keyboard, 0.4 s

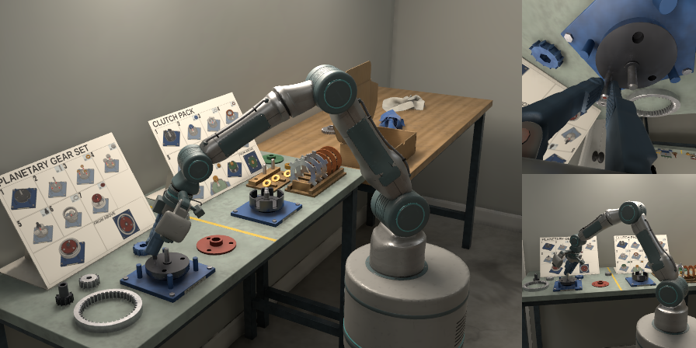R -286 763 1452, -47 88 -8, 18 0 -98, 10. Base. Camera 838, -1 36 93, 100 2 0

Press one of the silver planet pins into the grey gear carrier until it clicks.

> f11 x10
